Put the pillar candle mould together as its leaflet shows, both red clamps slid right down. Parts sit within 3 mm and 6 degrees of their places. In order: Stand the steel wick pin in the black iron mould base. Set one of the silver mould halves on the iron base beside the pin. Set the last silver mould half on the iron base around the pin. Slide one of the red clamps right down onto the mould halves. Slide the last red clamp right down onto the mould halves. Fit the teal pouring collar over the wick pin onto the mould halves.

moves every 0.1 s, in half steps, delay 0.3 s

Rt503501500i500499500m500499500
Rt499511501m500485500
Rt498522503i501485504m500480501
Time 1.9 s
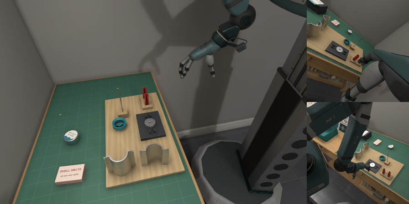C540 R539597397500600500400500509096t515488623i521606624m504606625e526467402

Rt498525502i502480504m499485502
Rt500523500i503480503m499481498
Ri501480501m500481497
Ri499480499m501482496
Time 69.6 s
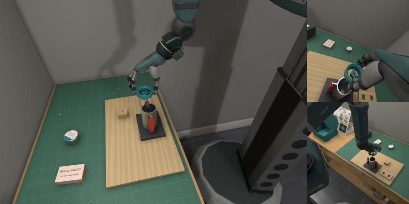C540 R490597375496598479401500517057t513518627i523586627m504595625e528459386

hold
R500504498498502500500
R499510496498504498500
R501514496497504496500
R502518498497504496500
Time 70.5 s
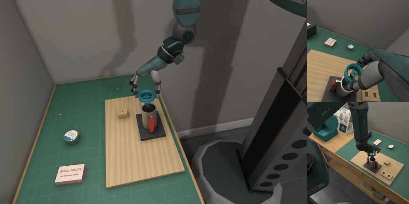C540 R491601374498597477402503519057t513518627i523586627m504595625e527462385

R505530505500502500500
R505534505
R503532506
R503528504
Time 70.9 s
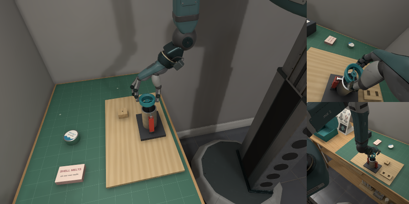C540 R492606374498597477402503519057t513518627i523586627m504595625e526466385

R502522502
R500518502
R500514502
R500508500502496502500
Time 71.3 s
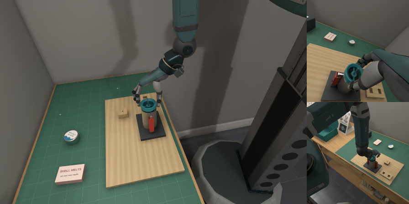C540 R492612375498597477402503520057t513518627i523586627m504595625e525472386

R500502498513484502500
R500500498522470500500
R499500496529460503500
R499500496531456505500
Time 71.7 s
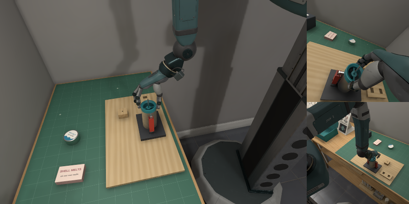C540 R492614375498598478402502518057t514519627i523586627m504595625e524475386

R499502496532456507500
R501502496532456509500
R503502495531456513500
R503502495531456517500
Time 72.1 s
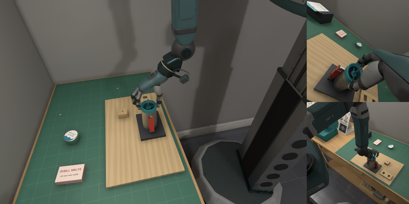C540 R492614375499600497401499490057t514519627i523586627m504595625e524474384

R503502495530458519500
R506502497530460521500
R506504497531462525500
R506504497529464527500
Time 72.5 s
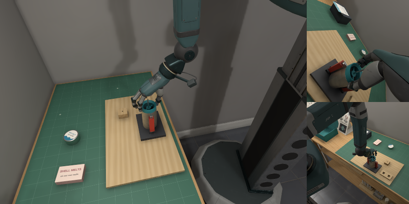C540 R492614375487598517409495460057t514519627i523586627m504595625e525475382

R506504497530466531500
R508504499528470534500
R508506499527472538500
R508508499525476540500
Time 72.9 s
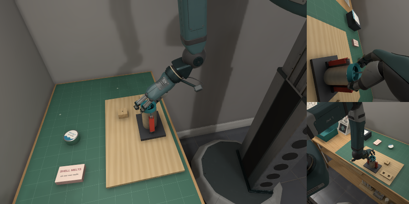C540 R492614375460586532426491433057t513519627i523586627m504595625e524482379

R506508499526478542500
R506508499524482543500
R506506499518488535500
R504504499513492526500
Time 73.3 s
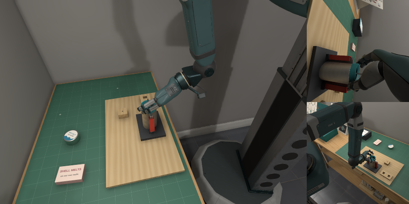C540 R492615375436568537441487421057t513519627i523586627m504595625e524491377

R502502500507496515500
hold
hold
Rt499492499i500504500
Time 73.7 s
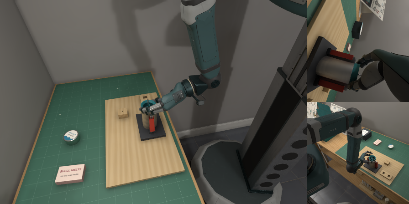C540 R493615375420546538451485414057t513519627i523586627m504595625e526505376

Rt499489499i500505500
Rt498488499i500507499
Rt498487499i499507499
Rt499487498
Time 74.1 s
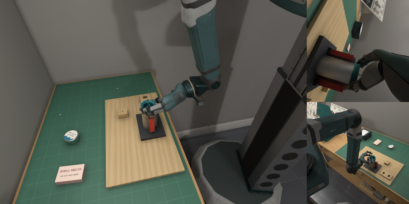C540 R493615375420546538451485414061t513516626i523588627m504595625e526505376

Rt499489498i499503500
Rt500495499i499502500
Rt500499500
Rt500501500
